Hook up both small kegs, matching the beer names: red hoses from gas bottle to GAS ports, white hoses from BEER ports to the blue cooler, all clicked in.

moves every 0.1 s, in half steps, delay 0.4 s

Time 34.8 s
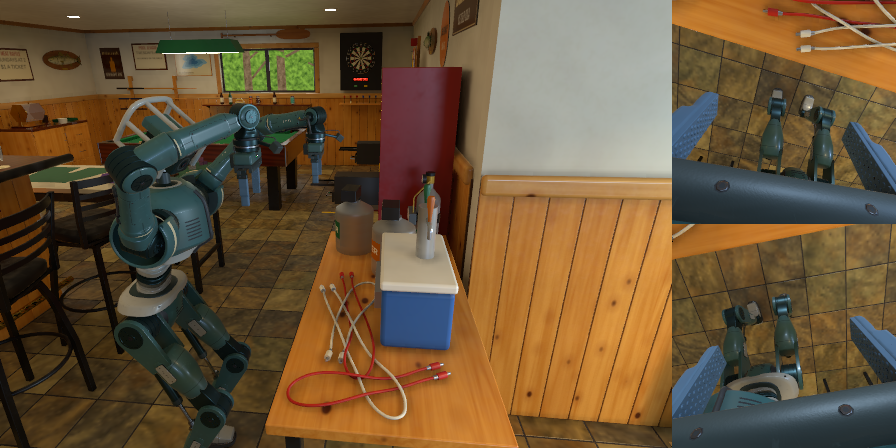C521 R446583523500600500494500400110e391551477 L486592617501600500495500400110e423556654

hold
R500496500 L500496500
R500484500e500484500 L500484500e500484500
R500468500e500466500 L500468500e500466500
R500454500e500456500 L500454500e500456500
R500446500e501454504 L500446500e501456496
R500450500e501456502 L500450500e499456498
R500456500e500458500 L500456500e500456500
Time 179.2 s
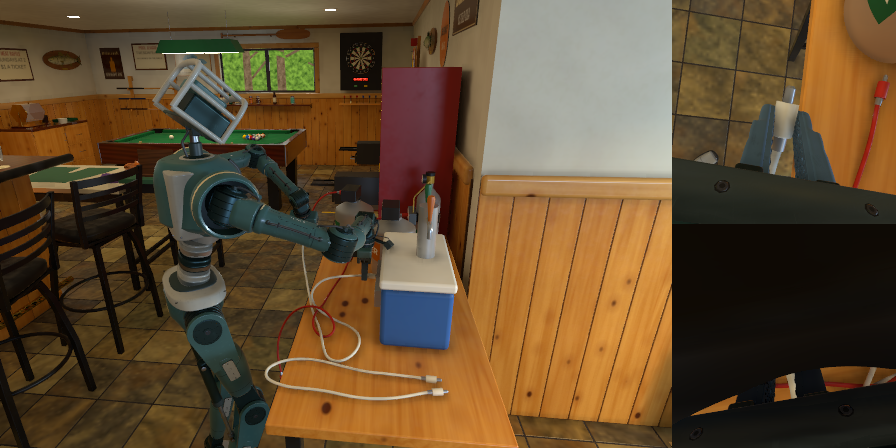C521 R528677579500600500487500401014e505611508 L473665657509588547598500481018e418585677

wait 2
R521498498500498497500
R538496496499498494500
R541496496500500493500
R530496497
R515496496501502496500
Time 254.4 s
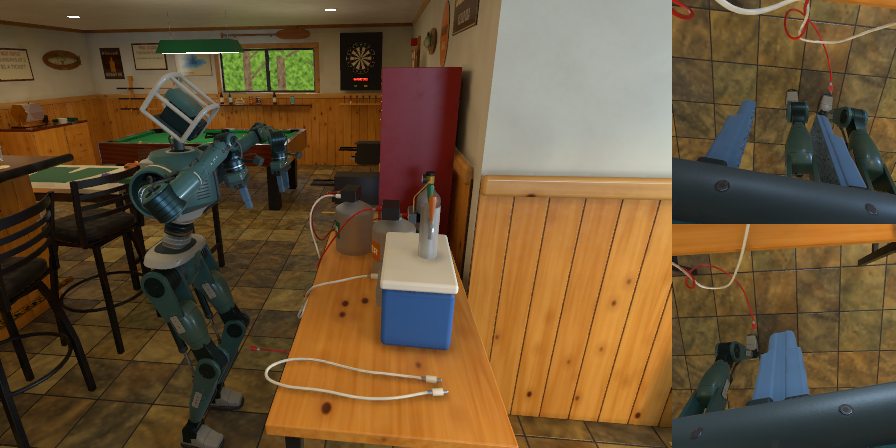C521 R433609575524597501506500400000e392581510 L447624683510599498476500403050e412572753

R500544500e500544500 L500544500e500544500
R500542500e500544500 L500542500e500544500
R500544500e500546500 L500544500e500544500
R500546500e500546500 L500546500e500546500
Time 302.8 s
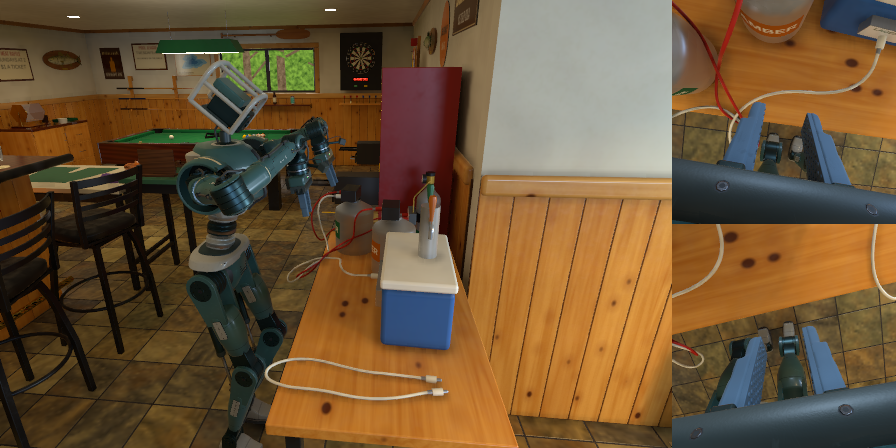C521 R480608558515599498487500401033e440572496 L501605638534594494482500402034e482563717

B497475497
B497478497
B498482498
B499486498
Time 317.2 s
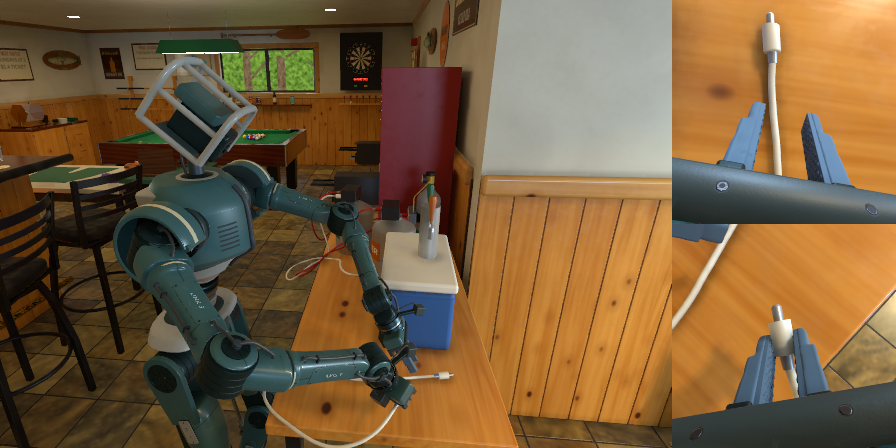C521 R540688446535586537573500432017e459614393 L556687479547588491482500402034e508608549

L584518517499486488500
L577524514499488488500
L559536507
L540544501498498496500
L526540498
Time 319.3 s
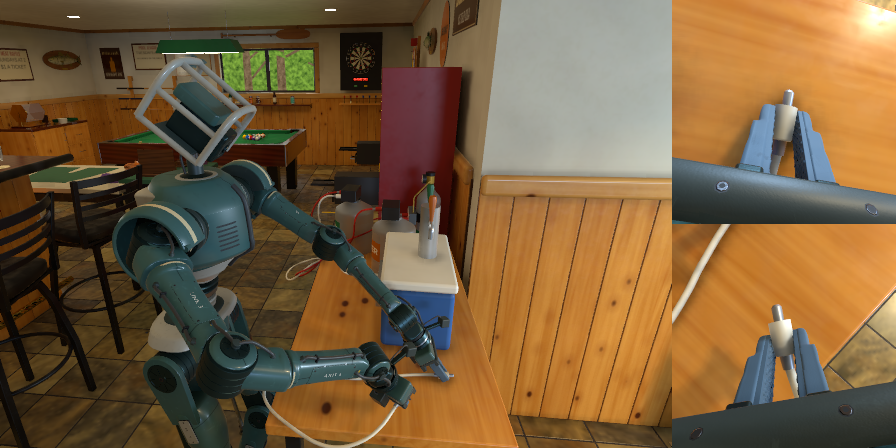C521 R540688446535586538573500432017e459614393 L578698482556582495492500400017e499619531

R434420455500530502500 L469392495503526516500
R432420460498536504500 L458392502503526514500e523426560
R429424462497540506500 L443398511503520512500e517426561
R425426466497546508500 L428406522503512510500
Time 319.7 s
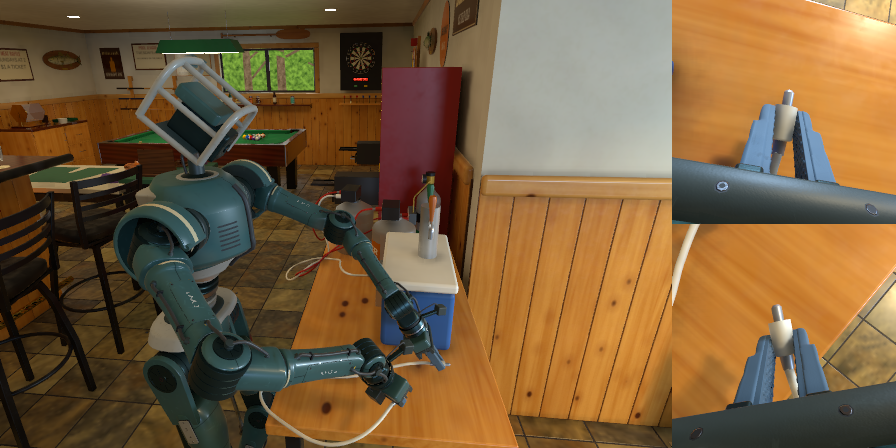C521 R539685444537586536570500429017e455610388 L575689482556583494490500401017e506610543

R419430469497550510500 L418414525502508506500
R417438473497552512500 L414420529502504504500
R420446479497554512500 L412424531
R436476499499550516500 L411426534500500504500e492450549
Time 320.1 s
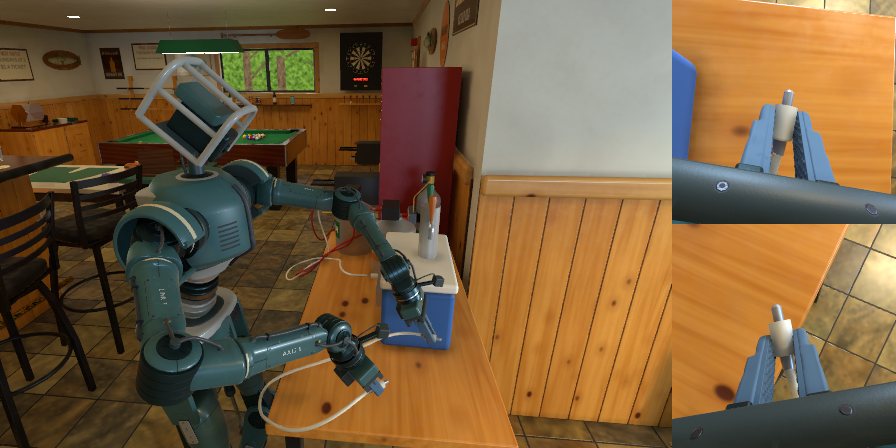C521 R523666434544587523547500412017e441601377 L565665483546588487472500404017e511595556

R456518526500544520500e541506513 L409426534e490450543
R477532532499530516500 L411428536e487452541
R493518517 L411430536
L409428534502498502500
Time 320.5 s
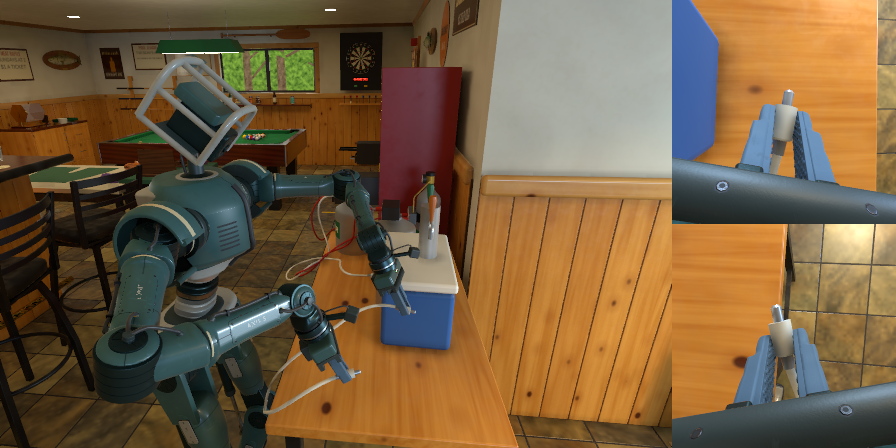C521 R506652429543590505512500401017e430595372 L548648489543589486469500405018e511585569

L409426534
L432446526
L467474513
L492494503
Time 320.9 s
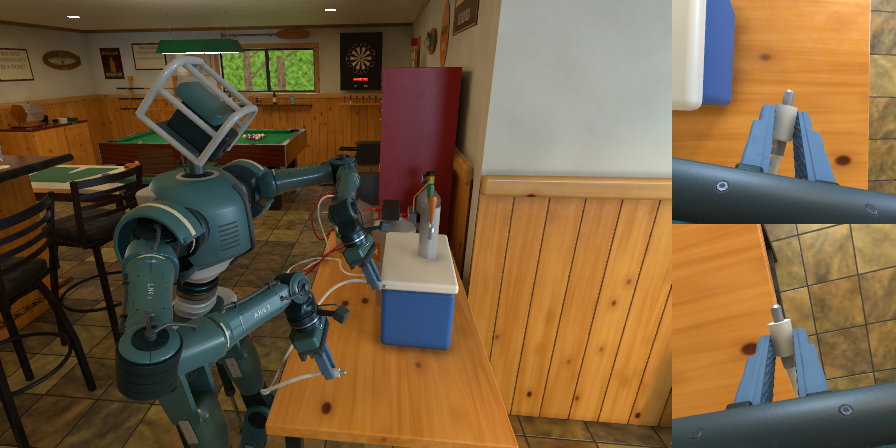C521 R500655433535594496489500401017e437597375 L531635495542589486469500405018e509575578

L500500500500500502500
hold
hold
hold
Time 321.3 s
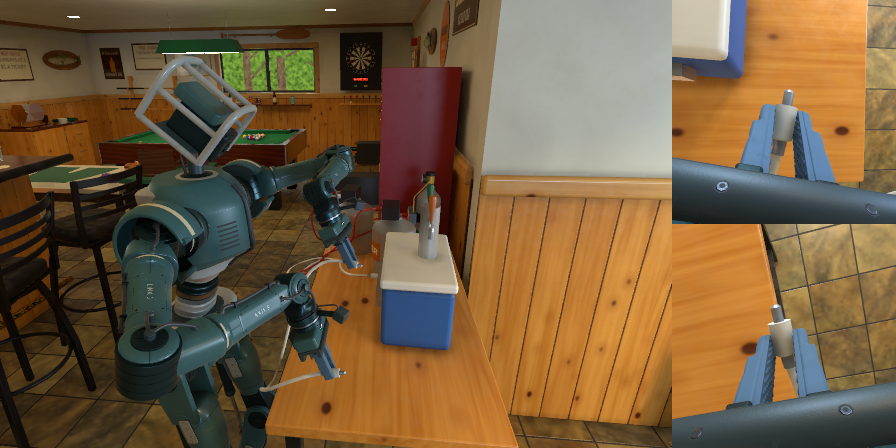C521 R500655433535594496489500401017e437597375 L515622501542590487470500405018e507569582

hold
hold
hold
hold
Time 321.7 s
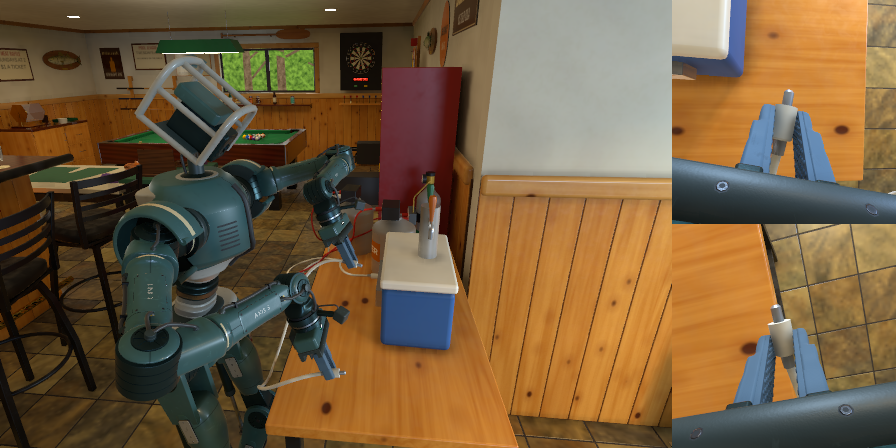C521 R500655433534594496489500401017e437597375 L515622501542590487470500405018e507569582

hold
hold
hold
hold
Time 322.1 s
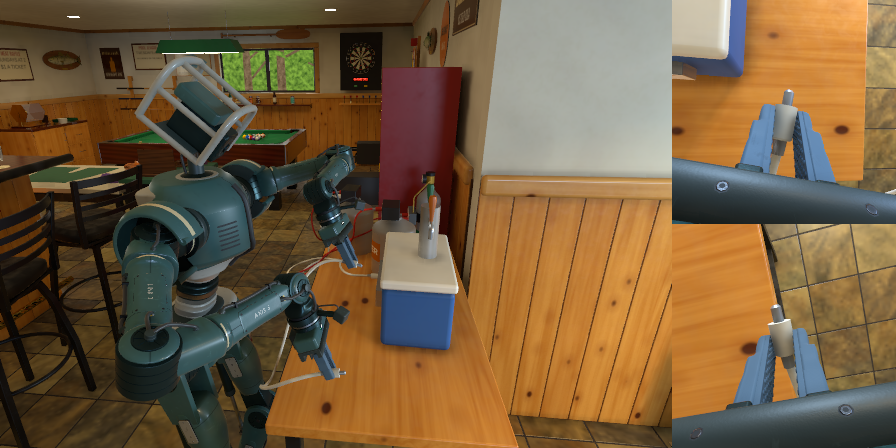C521 R500655433534594496489500401017e437597375 L515622501542590487470500405018e507569582

hold
hold
hold
hold
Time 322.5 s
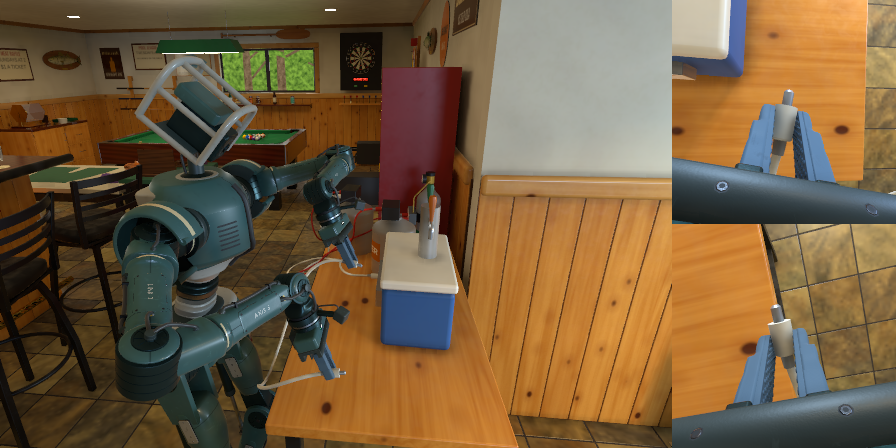C521 R500655433534594496489500401017e437597375 L515622501542590487470500405018e507569582

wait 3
R491520491499500492500
R484538481499498484500
R480546476498498478500
R482544475498498478500
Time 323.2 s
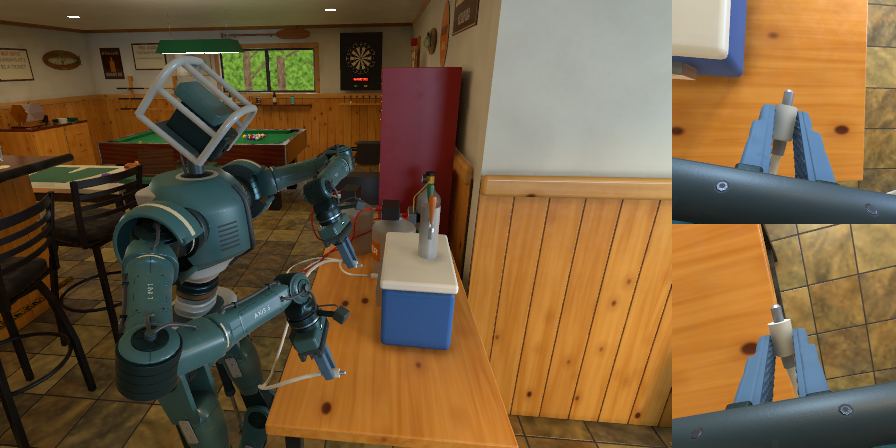C521 R500655433534594496489500401017e437597375 L515622501542590487470500405018e507569582

R482544475498496478500
R482544475498496478500
R480544476498498478500
R480544476498498478500
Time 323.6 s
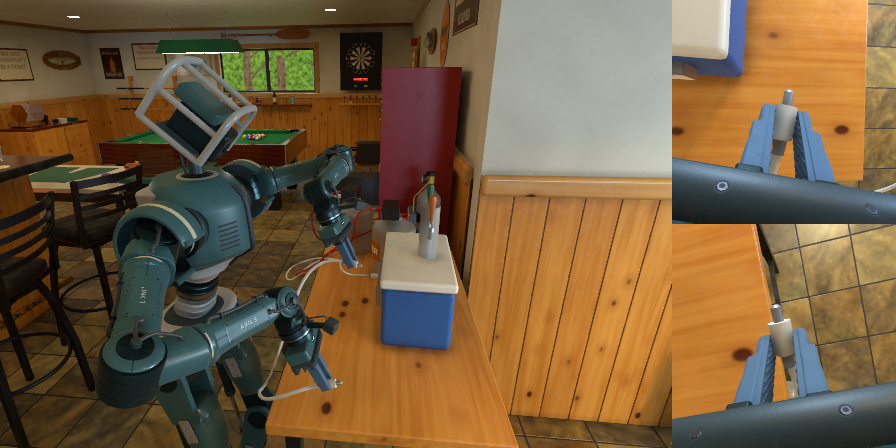C521 R498661430544590496490500400017e430599373 L515622501542590487470500405018e507569582

R482542475498498478500
R482540477498498480500
R487524487499498488500
hold
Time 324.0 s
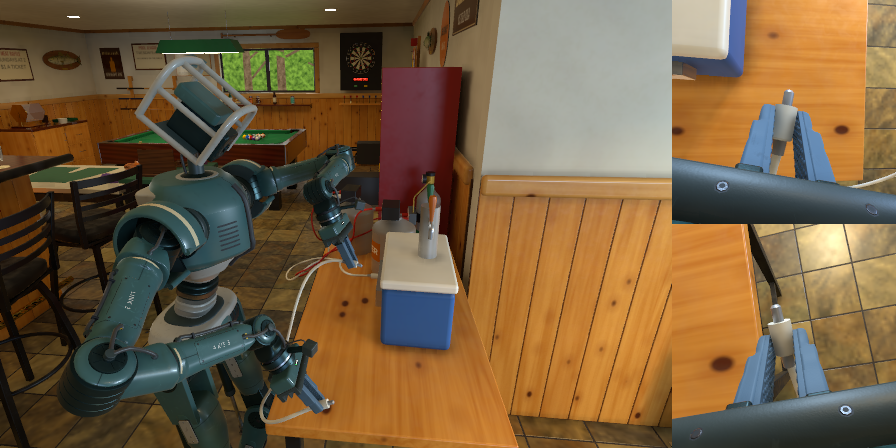C521 R494669425556583496492500400017e419601371 L515622501542590487470500405018e507569582

R502500500
hold
hold
hold
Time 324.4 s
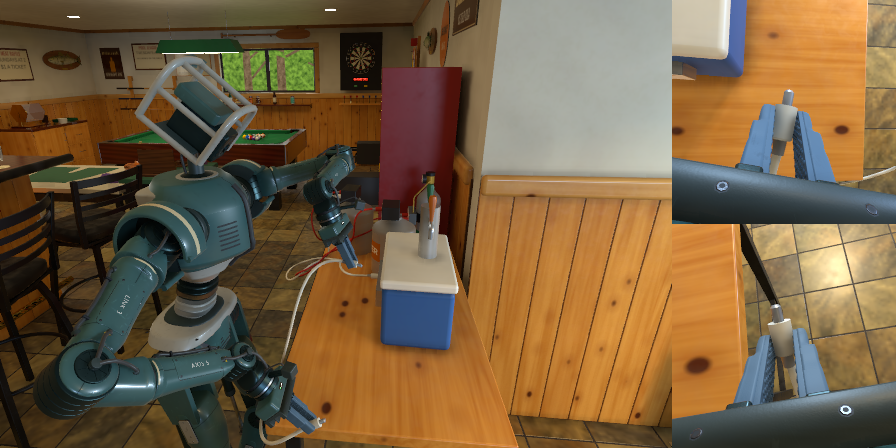C521 R490678421567574496494500400017e412602371 L515622501542590487470500405018e507569582

hold
hold
B500501501
B499504502
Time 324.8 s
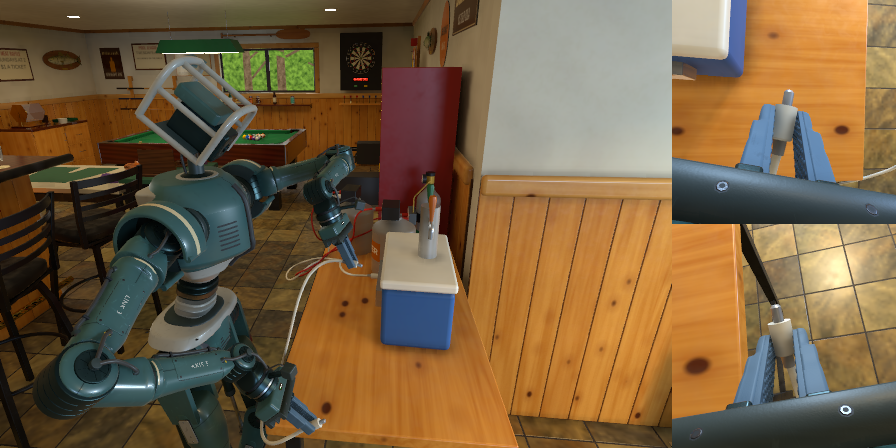C521 R490678420568573496494500400017e412602371 L515622501542590487470500405018e507569582

B498508504
B497512507
B496515510
R498500500 B494519512
B493523513
B493526515
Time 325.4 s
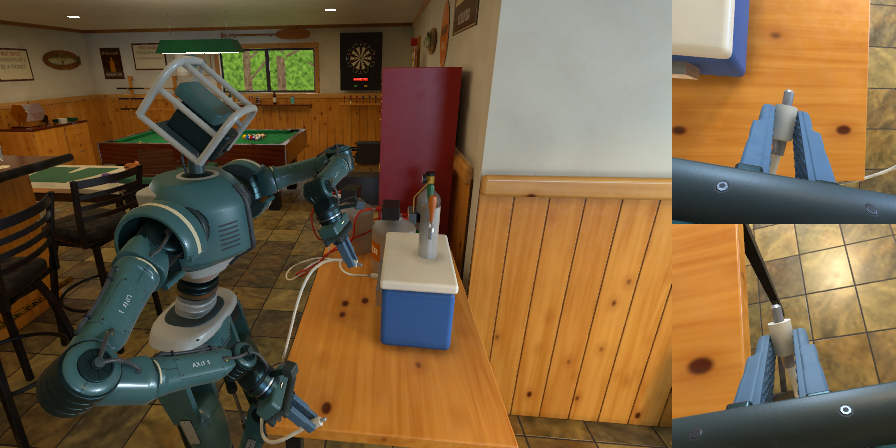C521 R490679422568573496494500400017e413602372 L515622502542590487470500405018e506569584

B492529517
B491532519
B490534520
B490535522
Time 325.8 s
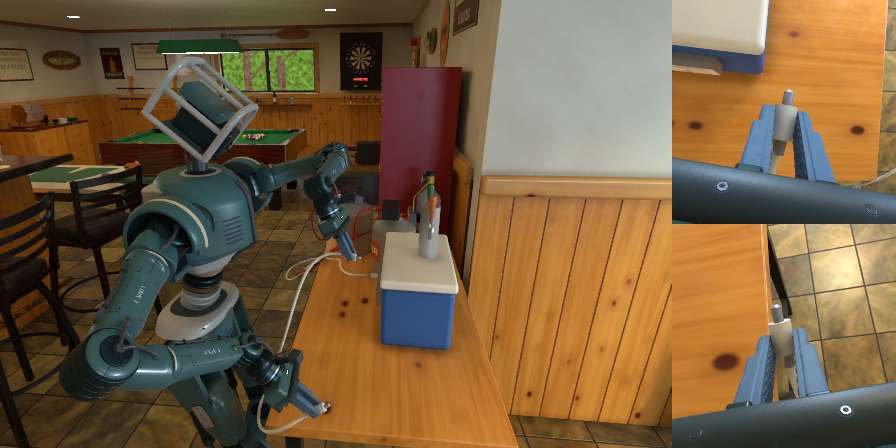C521 R492679433568573499498500400017e417602381 L514622515542590489474500404018e503569595

B489537523
B489538523
B489539523
B489539523
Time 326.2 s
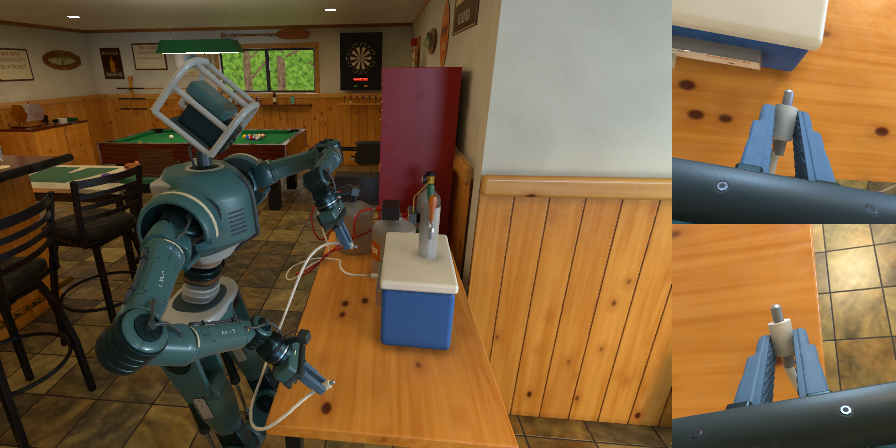C521 R495679451568573502503500400017e422602395 L513622534543590491479500402018e497569614

B489539524
B489538523
B489537522
B489536521
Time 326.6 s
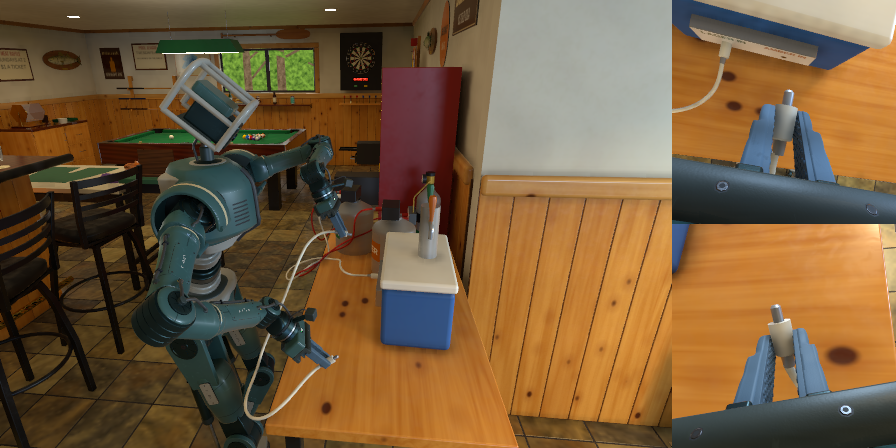C521 R497678474568573507510500401017e428602412 L509622558543590494486500401018e488569636

B490534521
B491532520
B492529518
B493527516
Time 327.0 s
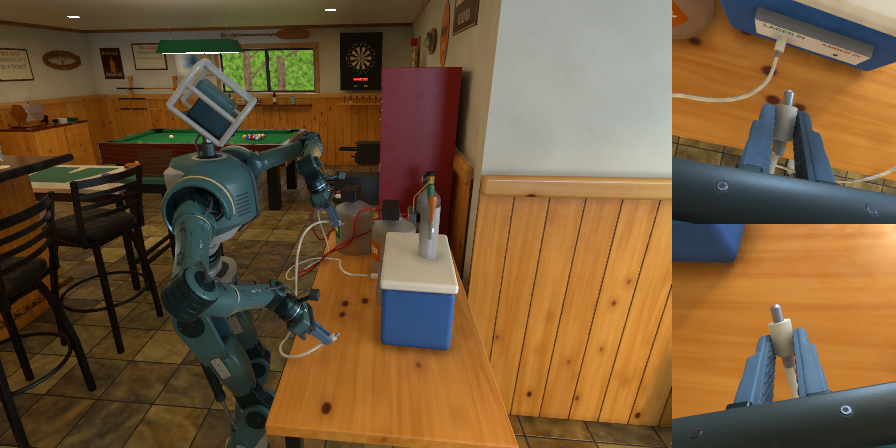C521 R497678497567573511517500401017e433602431 L504622581544590497492500400018e477569658

B494523514
B495520512
B495516509
B496512507
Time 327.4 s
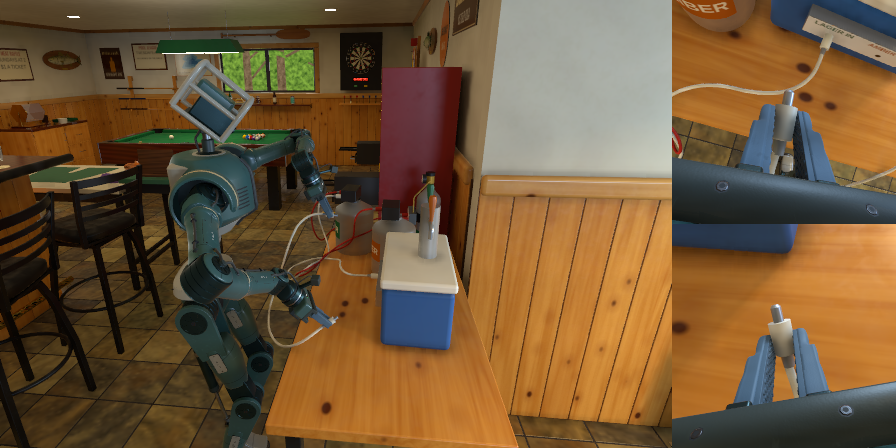C521 R497678514566573515522500402017e436602447 L499622599544590499498500400018e467569676

B498508505
B499504503
B502504501
B507508501
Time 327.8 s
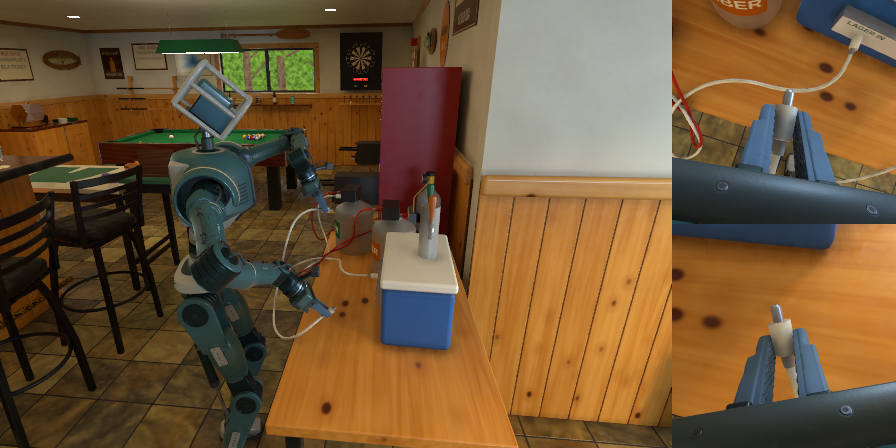C521 R496678528566573517526500403017e438602457 L494622612544590501502500400018e460569687

B515515501
B522523502
B527529503
B530532503
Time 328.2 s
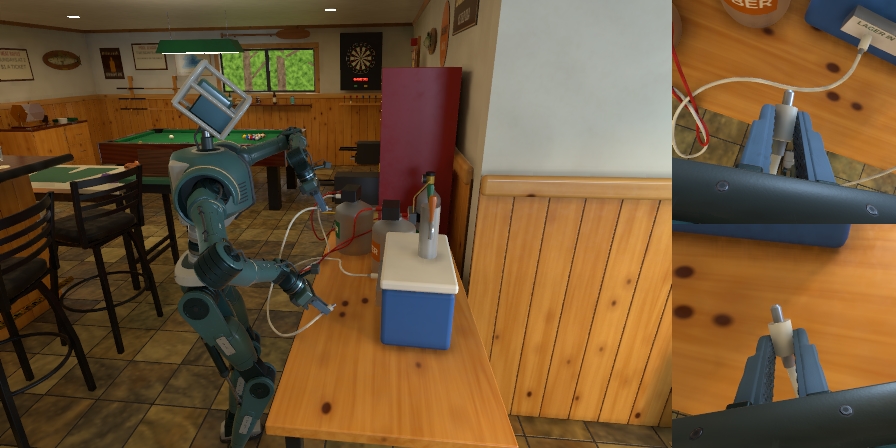C521 R495678532565573518527500404017e438602460 L493622616544590501503500400018e459569690

B531533503
B531533503
B528531503
B524526503
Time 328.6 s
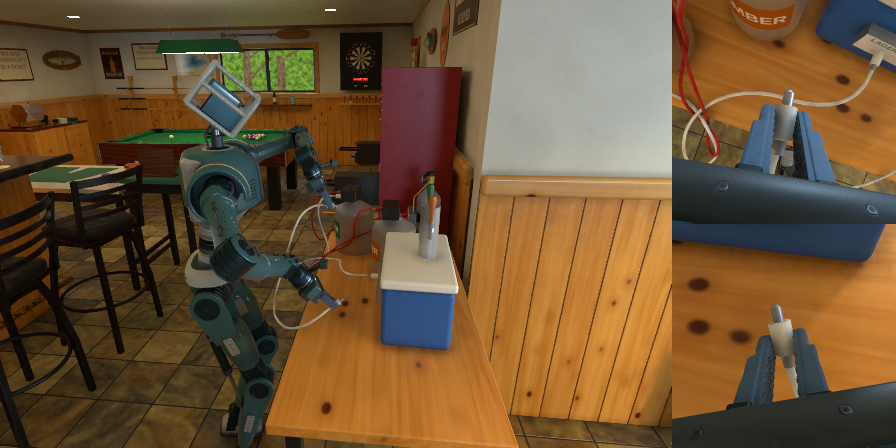C521 R503679542565573519528500404017e446602469 L500622626544590502503500400018e465569700

B518519502
B512512501
hold
hold
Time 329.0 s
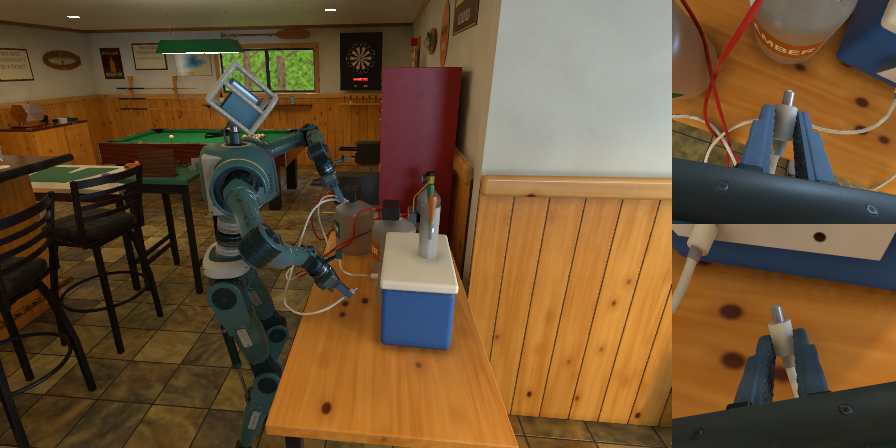C521 R513679557565573519528500404017e458602485 L509622641544590502504500400018e475569716

hold
hold
hold
hold
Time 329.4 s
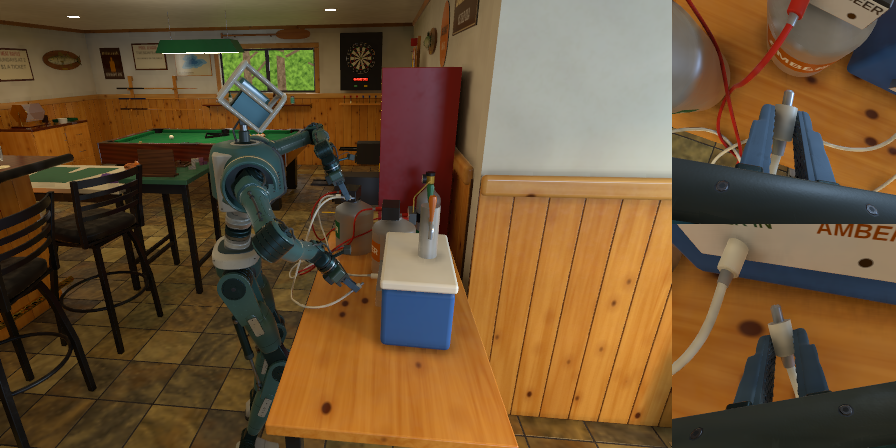C521 R519679566565574519529500404017e464602492 L515623650544590502505500400018e479569723

hold
hold
hold
hold
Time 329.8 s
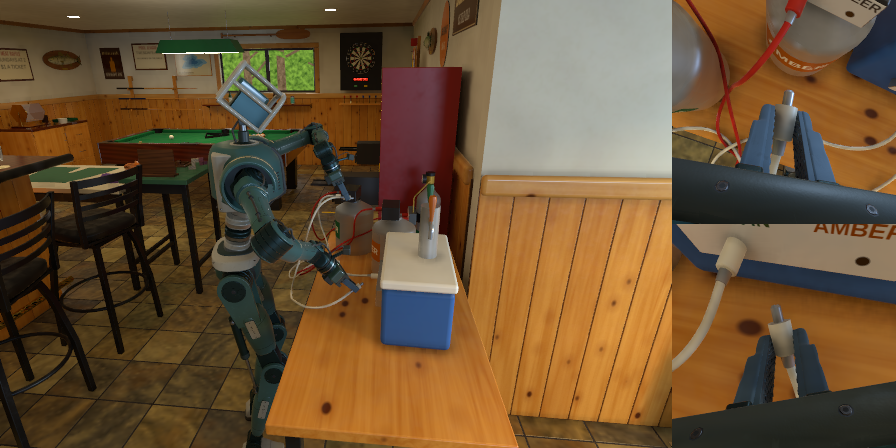C521 R519678565565573519529500404017e463602492 L515622650544590502505500400018e479569723

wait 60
R502498494498510506500 L513510489501504498500
R504496487497518512500 L529520479501508496500
R504496485496522513500 L536526475499512496500
R505496483499524512500 L536526475499512496500
R504496485499524512500 L534524474500510494500
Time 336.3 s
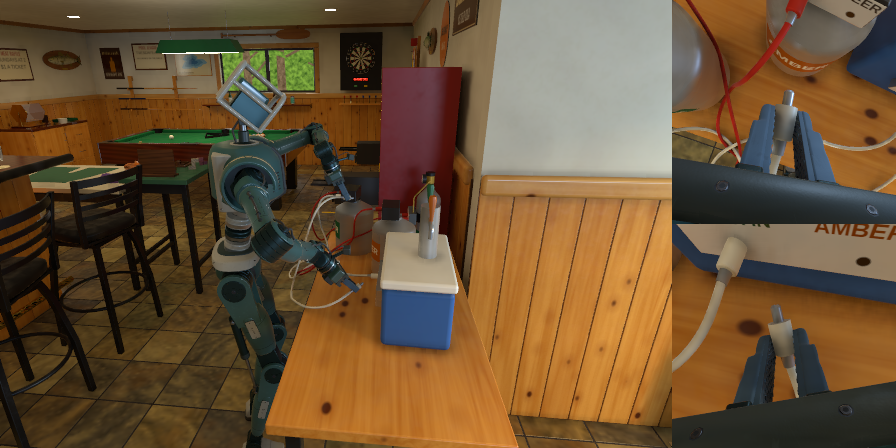C521 R519678565565573519529500404017e463602492 L515622650544590502505500400018e479569723

R504496485498524514500 L532524474500510494500
R504496485498524514500 L534524474500512494500
R504494485500524515500 L534526476499512496500
R504494485501522513500 L534524476499510496500
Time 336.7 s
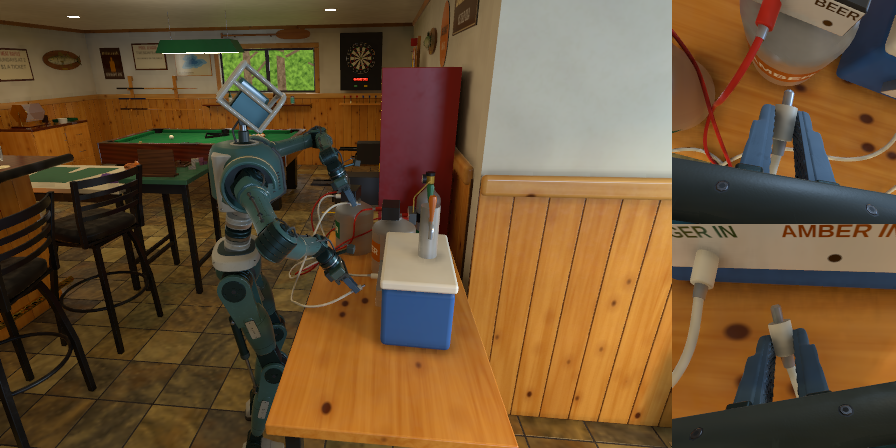C521 R520677562560580507512500401017e465602493 L523628644547588499497500400018e483573719

R504494487501520513500 L532522476499510496500
R502498492500514508500 L519514484
L507504496499502498500
R500500500 L500500500
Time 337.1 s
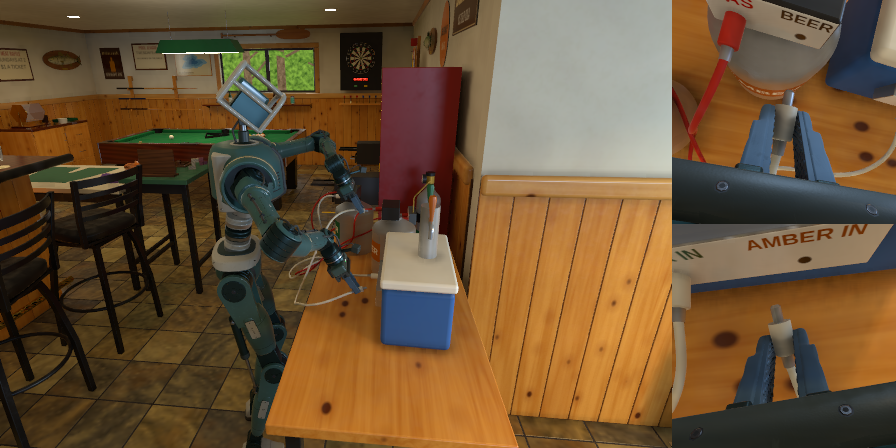C521 R521677559553585498496500400017e468602494 L529633640550587495490500401018e486576715

hold
hold
hold
hold
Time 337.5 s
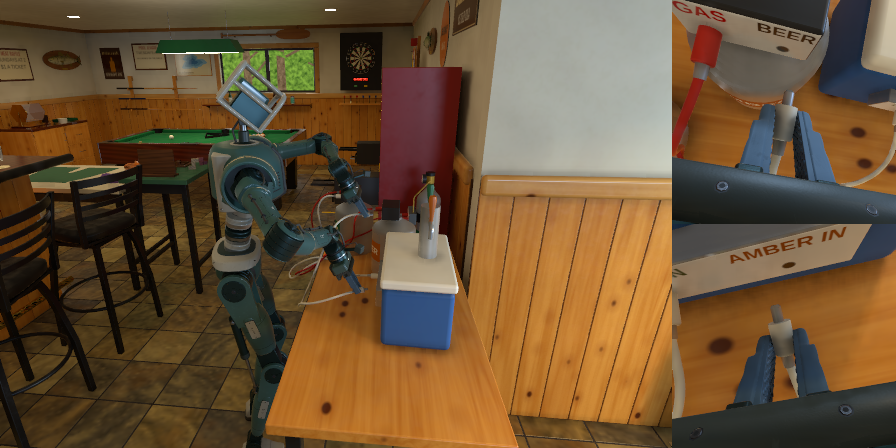C521 R521676557547588493486500401017e470603495 L533636636552585492485500401018e487579713

R501500498 L501498498
hold
hold
hold
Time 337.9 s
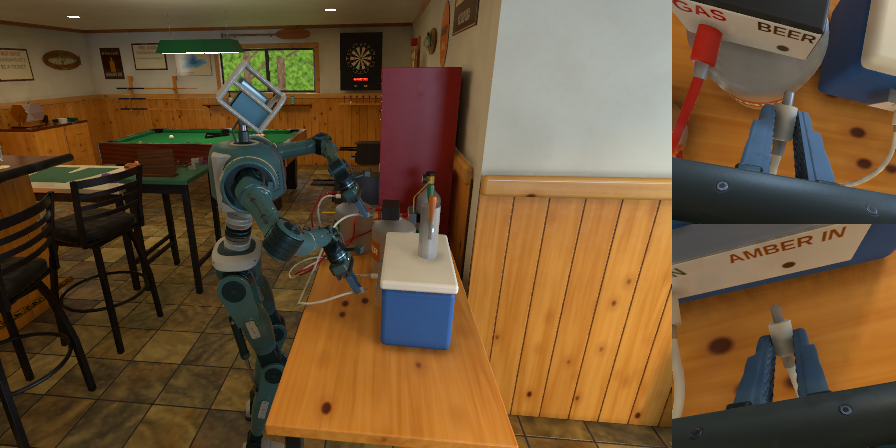C521 R521676557547588493486500401017e470603495 L533636636552585492485500401018e487579713

hold
hold
hold
hold
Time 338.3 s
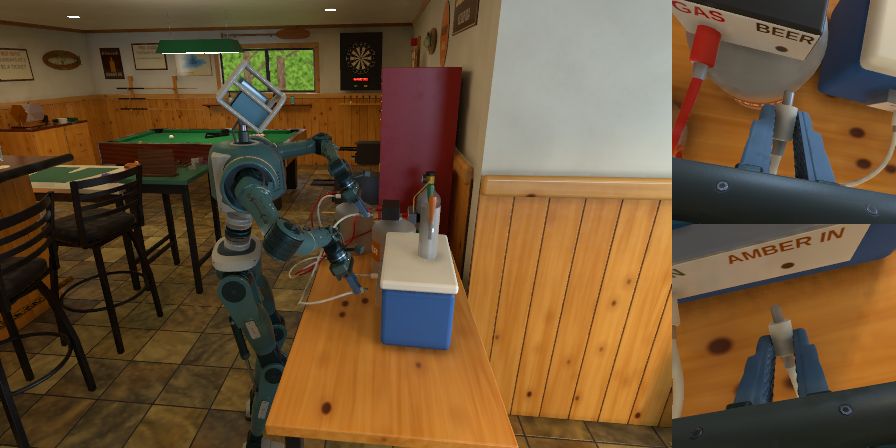C521 R521676557547588493486500401017e470602495 L533636636552585492485500401018e488579713

hold
hold
hold
hold
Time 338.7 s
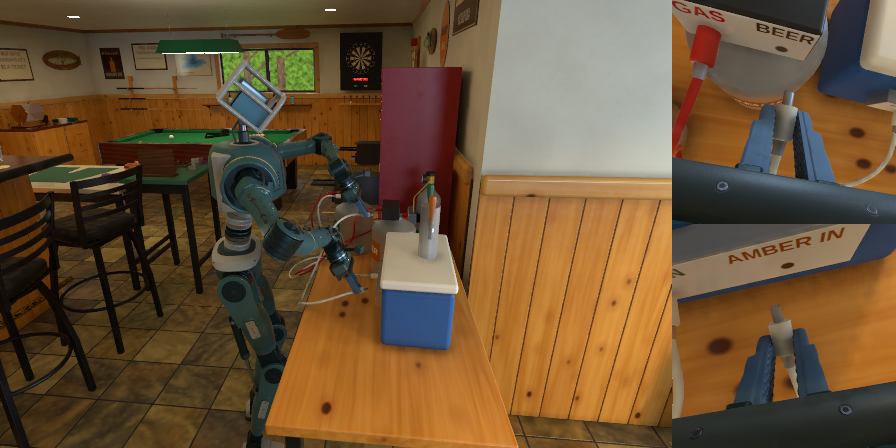C521 R521676557547588493486500401017e470602495 L533636636552585492485500401018e488579713

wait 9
R507498489502500515500 L511500505
R516494480504500530500 L523500508e497492503
R519490476506500539500e510478501 L530500512
R518490480506500537500e515480504 L528498510
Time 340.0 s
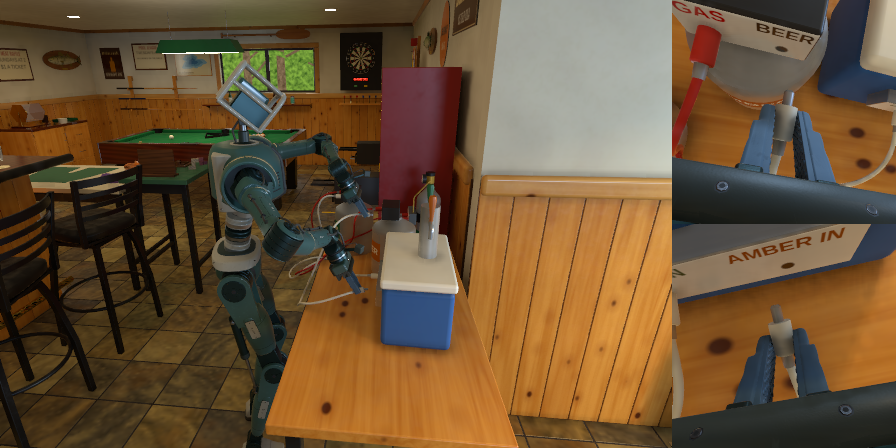C521 R521676557547588493486500401017e470602495 L533636636552585492485500401018e488579713

R518492488504500522500 L523498506
R516498496 L516500500
R513498497 L513498497
R511500497 L511498497
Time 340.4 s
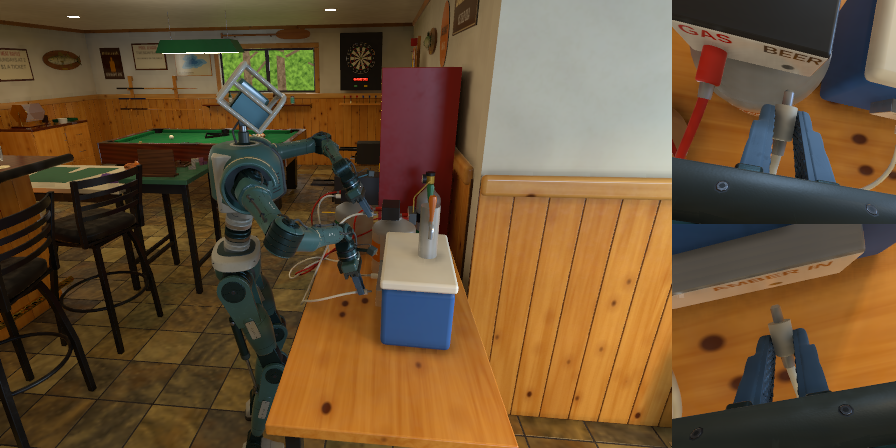C521 R524675553531595495486500401017e470600494 L537636637552585492485500401018e487578713

R509500498 L511500499
R509500498 L509500498
L506500500
L505500497500502500500
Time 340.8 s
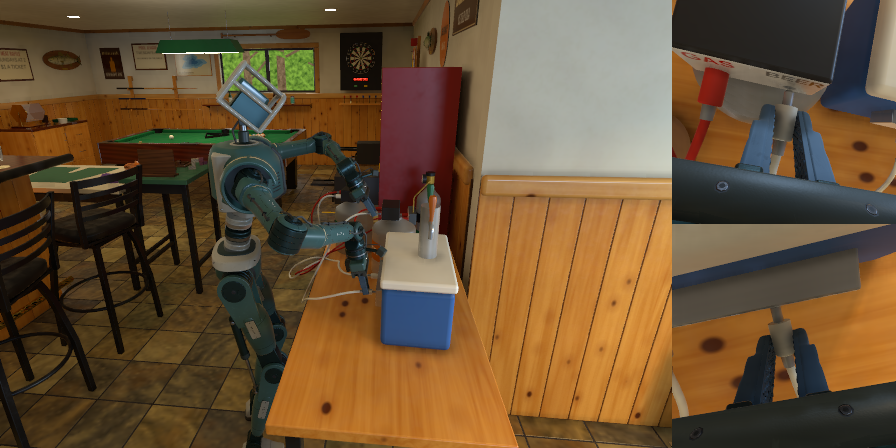C521 R527674552522598497486500401017e473598495 L542635638552585492485500401018e488578712

L502500499
hold
hold
hold
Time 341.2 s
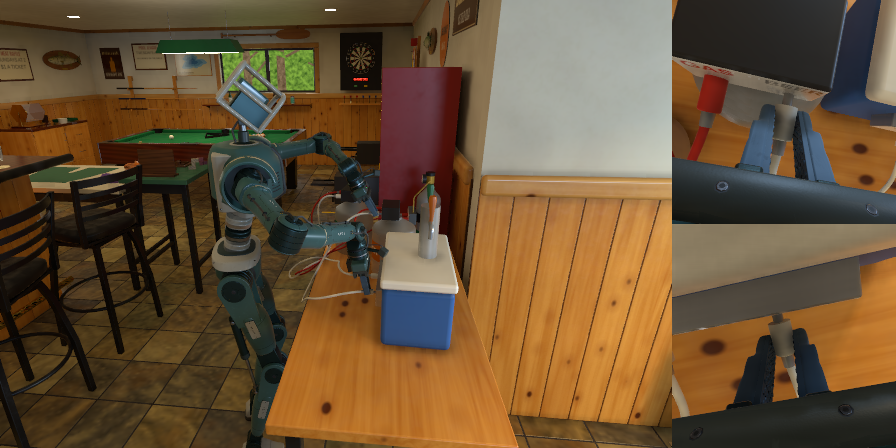C521 R528674551521598497486500401017e473599496 L543635638552585492486500401018e488578711

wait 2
R509498498500500500500 L507498498
R513498497 L511498497501500498500
R516496496 L518496497499500496500
R518496495 L519494497
R514496495499498498500
hold
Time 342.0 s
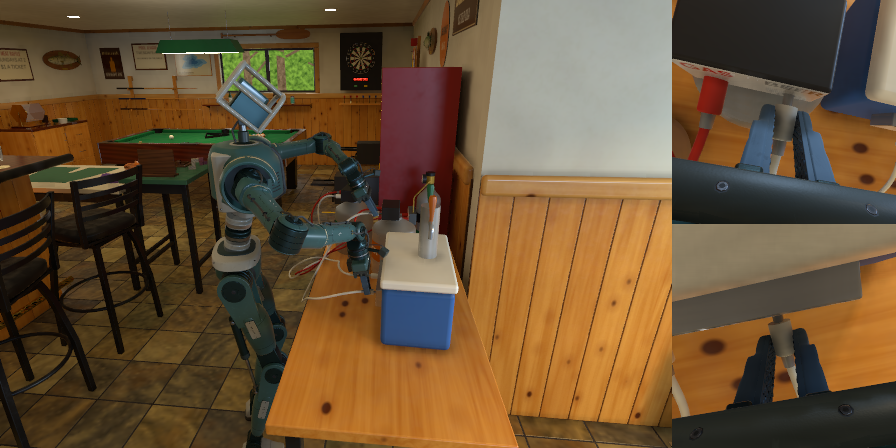C521 R528674551520598497486500401017e473599496 L543635638552585492485500401018e488578711

hold
R507498498501500498510
R501502498499500502500
R483508502501500513500
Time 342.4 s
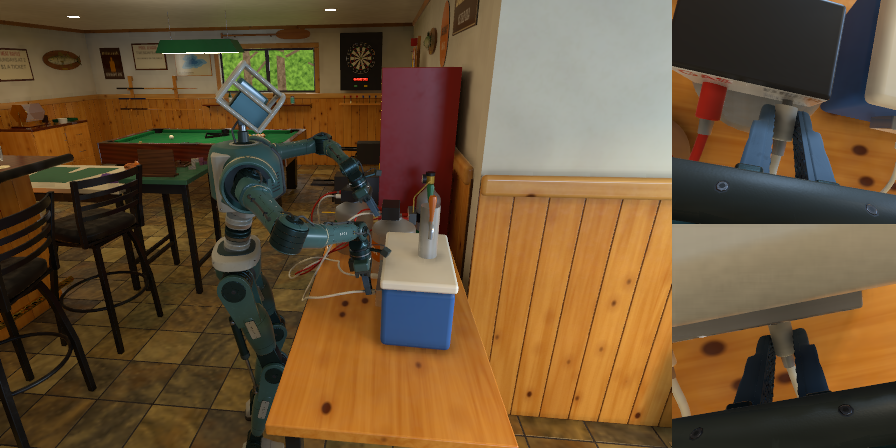C521 R529674551520598497487500401017e474599496 L544635638552585492485500401018e488578711

R472514505502502521500
R472514505503502526500
R472514505504502524500
R482508503502502515500
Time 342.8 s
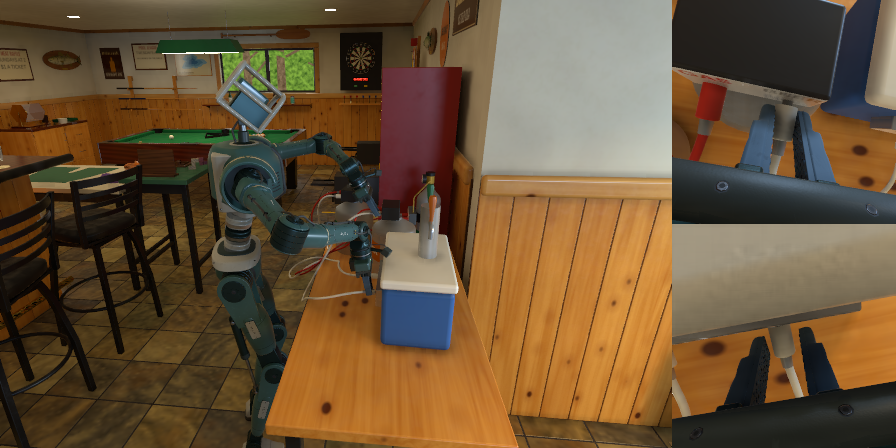C521 R530674551519598498487500401027e474599496 L544635638552585492485500401018e488578711

R494504500
hold
R502502499500500500488
hold
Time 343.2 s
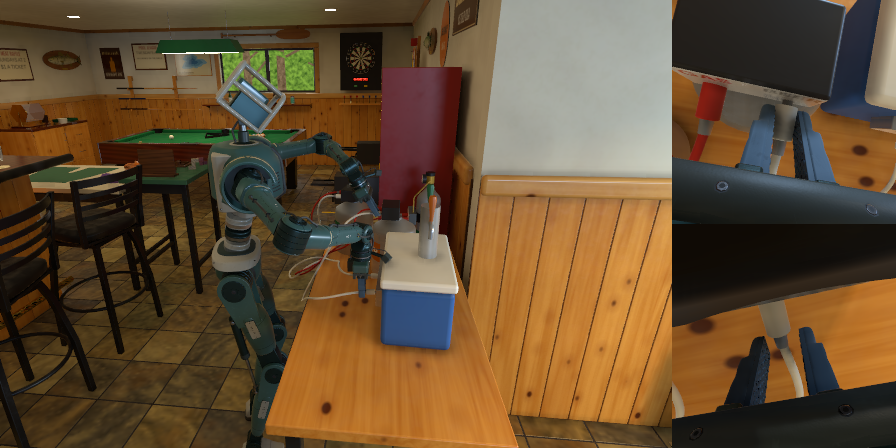C521 R523677552501600500486500401027e476600497 L544635638552585492485500401018e488578711

hold
hold
hold
R504502499
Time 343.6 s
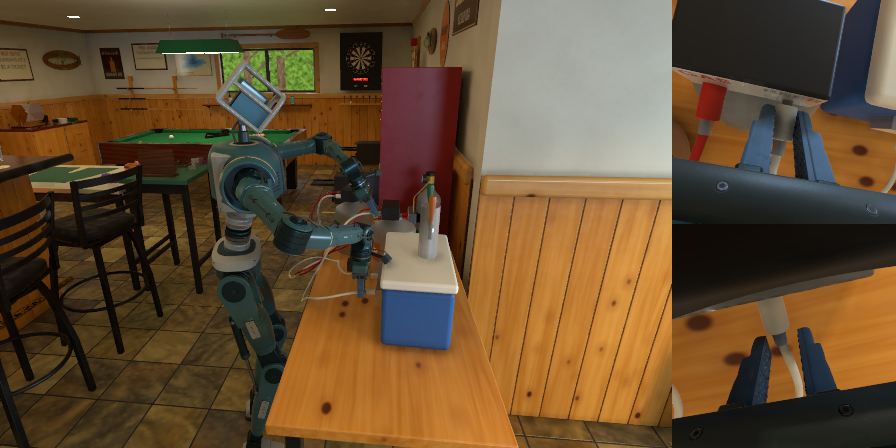C521 R523677552500600500485500401020e476600498 L544635638552585492485500401018e488578711

R509502498
R513500497
R513500499
hold
R505500497
R505500497500500500485
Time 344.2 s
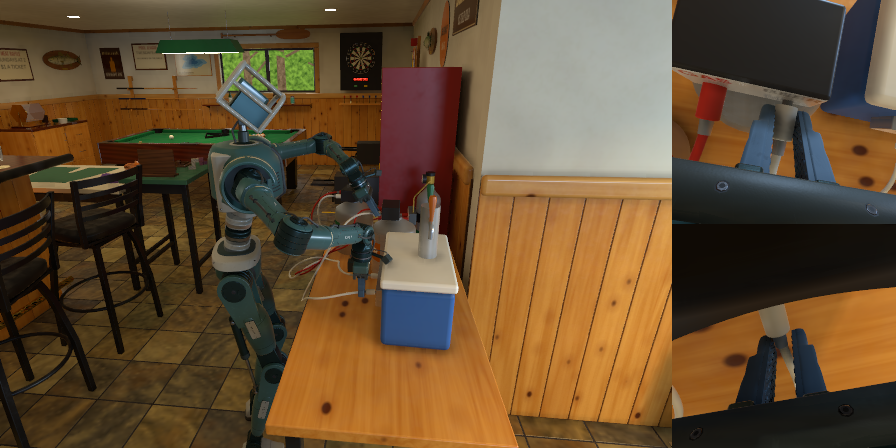C521 R523677552500600500485500401015e476600498 L544635638552585492485500401018e488578711

hold
hold
hold
hold
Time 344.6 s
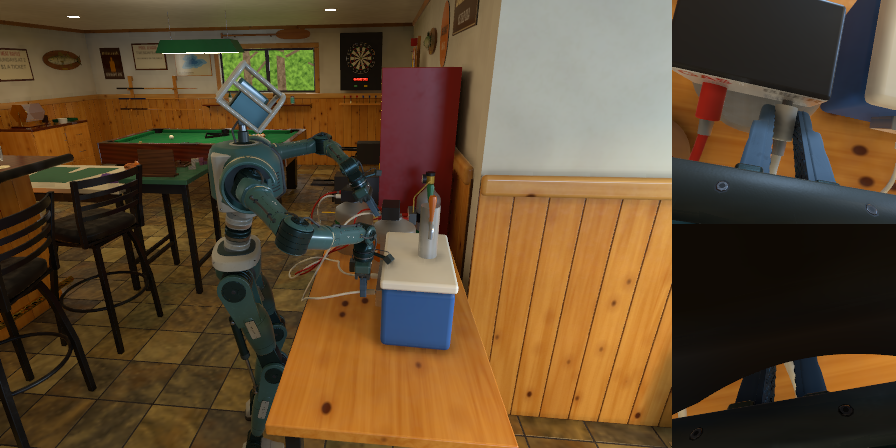C521 R525677552500600500486500401015e477600498 L544635638552585492485500401018e488578711

hold
R524496496500500494500
R537494494500500492500
R541492493501502490500
R535494493
R515496498499500496500
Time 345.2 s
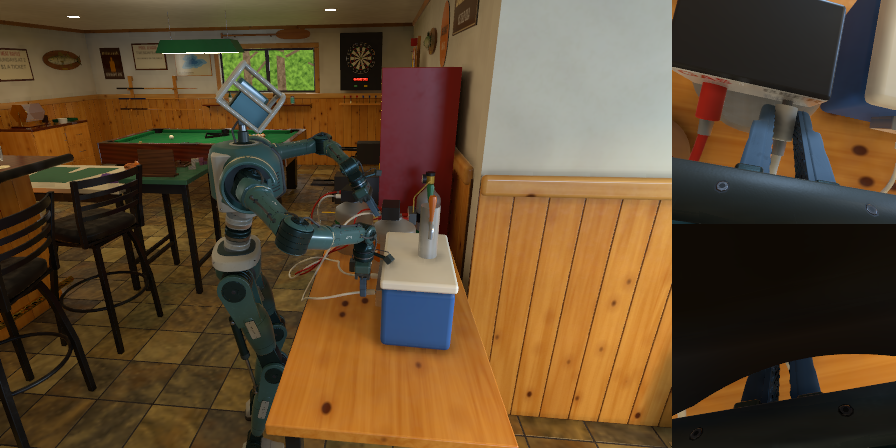C521 R524677552499600500486500401010e477600498 L544635638552585492485500401018e488578711

R499498502500500500500
hold
R499500502
hold
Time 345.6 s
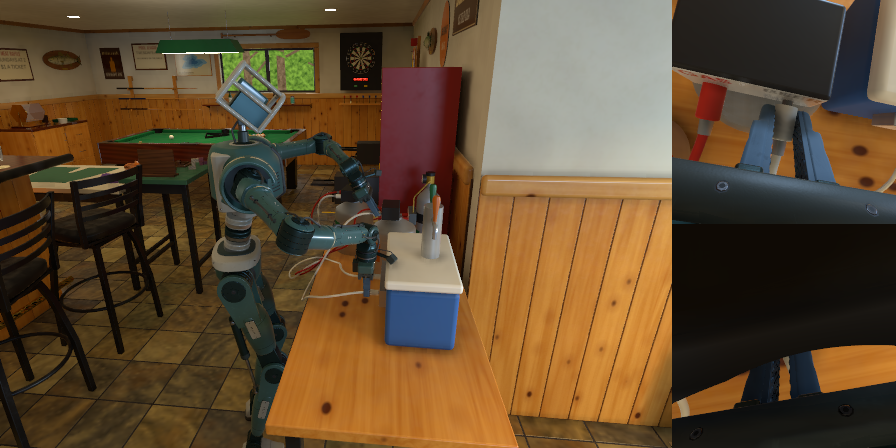C521 R527677551501600500485500401010e477601499 L544635638552585492485500401018e488578711

hold
R499500502500498500523
hold
hold
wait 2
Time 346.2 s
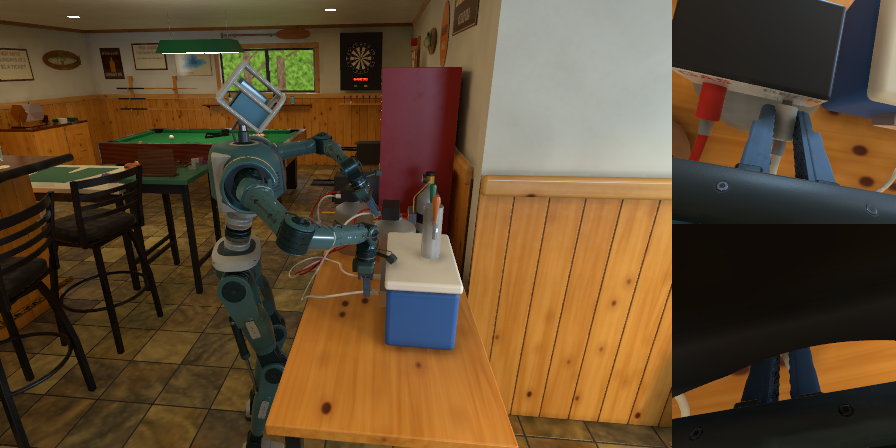C521 R527676551501600500485500401010e477601499 L544635638552585492485500401018e488578711

hold
R501484498
R500452500
R501424502500500500467
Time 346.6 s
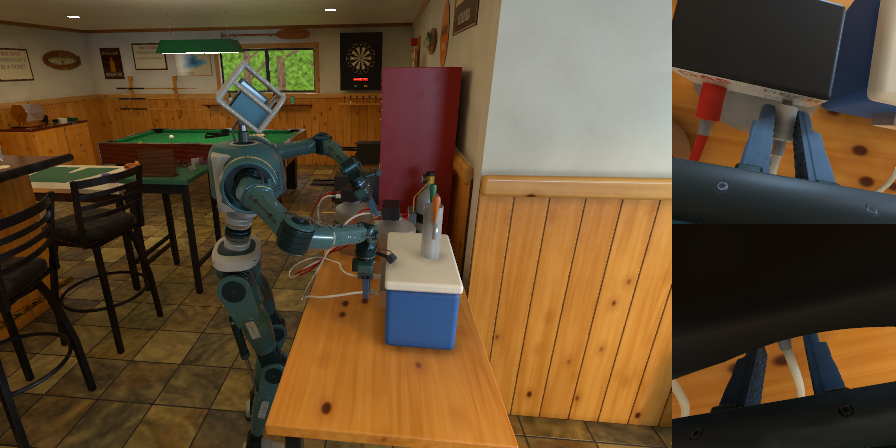C521 R527676552502600500486500401033e477600499 L544635638552585492485500401018e488578711

R502410507500496500500
R505400518502492501500e508468500
R507390529502488501500
R511382536500484500500
